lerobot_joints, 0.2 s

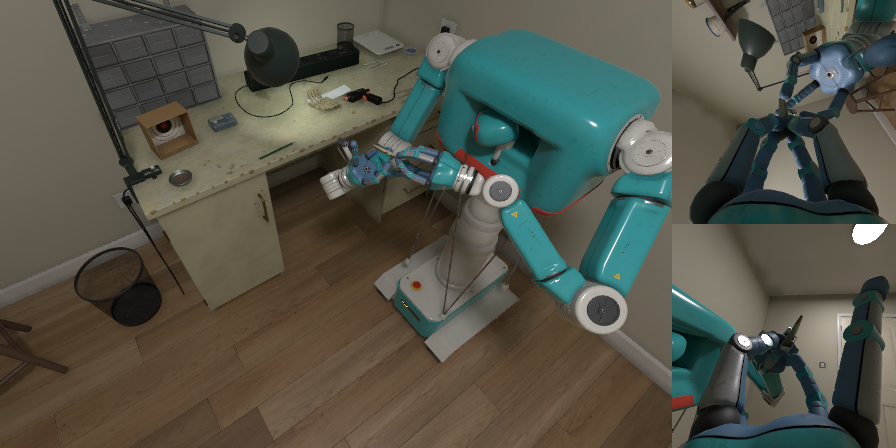R joints 28 4 -6 83 146 -84 48, 418 -87 1005, -25 62 74, 63 69 -36, 22, tips 0 -18 123, 92 0 112, 0 17 123, -92 0 112. L joints 46 31 -47 131 15 -38 66, 408 -53 1025, 48 -87 3, -36 -23 -91, 3, tips 0 8 122, 5 0 122, 0 -9 123, -5 0 123. Torso joints 357. Camera 881 372 1540, -37 -52 -77, -82 57 1
{"right_j1.pos": 27.9, "right_j2.pos": 4.0, "right_j3.pos": -6.2, "right_j4.pos": 82.5, "right_j5.pos": 145.8, "right_j6.pos": -84.2, "right_j7.pos": 48.1, "right_grip.pos": 17, "right_thumb_x.pos": 0.0, "right_thumb_y.pos": -17.6, "right_thumb_z.pos": 123.3, "right_index_x.pos": 91.8, "right_index_y.pos": 0.0, "right_index_z.pos": 112.4, "right_middle_x.pos": 0.0, "right_middle_y.pos": 17.5, "right_middle_z.pos": 122.9, "right_ring_x.pos": -92.4, "right_ring_y.pos": 0.0, "right_ring_z.pos": 111.9, "left_j1.pos": 46.0, "left_j2.pos": 30.8, "left_j3.pos": -46.7, "left_j4.pos": 131.3, "left_j5.pos": 14.6, "left_j6.pos": -38.3, "left_j7.pos": 66.0, "left_grip.pos": 3, "left_thumb_x.pos": 0.0, "left_thumb_y.pos": 8.1, "left_thumb_z.pos": 122.3, "left_index_x.pos": 5.1, "left_index_y.pos": 0.0, "left_index_z.pos": 122.0, "left_middle_x.pos": 0.0, "left_middle_y.pos": -8.7, "left_middle_z.pos": 122.8, "left_ring_x.pos": -4.6, "left_ring_y.pos": 0.0, "left_ring_z.pos": 122.8, "t1.pos": 356.7}

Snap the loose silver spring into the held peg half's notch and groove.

{"right_j1.pos": 28.7, "right_j2.pos": 3.3, "right_j3.pos": -6.6, "right_j4.pos": 81.8, "right_j5.pos": 146.6, "right_j6.pos": -84.5, "right_j7.pos": 48.9, "right_grip.pos": 18, "right_thumb_x.pos": 0.0, "right_thumb_y.pos": -18.2, "right_thumb_z.pos": 122.9, "right_index_x.pos": 93.8, "right_index_y.pos": 0.0, "right_index_z.pos": 110.4, "right_middle_x.pos": 0.0, "right_middle_y.pos": 17.9, "right_middle_z.pos": 122.7, "right_ring_x.pos": -95.4, "right_ring_y.pos": 0.0, "right_ring_z.pos": 108.9, "left_j1.pos": 46.0, "left_j2.pos": 30.8, "left_j3.pos": -46.8, "left_j4.pos": 131.3, "left_j5.pos": 14.6, "left_j6.pos": -38.2, "left_j7.pos": 66.0, "left_grip.pos": 0, "left_thumb_x.pos": -1.0, "left_thumb_y.pos": -15.9, "left_thumb_z.pos": 104.3, "left_index_x.pos": -23.9, "left_index_y.pos": -3.0, "left_index_z.pos": 97.0, "left_middle_x.pos": -1.0, "left_middle_y.pos": 28.3, "left_middle_z.pos": 85.8, "left_ring_x.pos": 26.3, "left_ring_y.pos": -3.0, "left_ring_z.pos": 95.8, "t1.pos": 356.7}
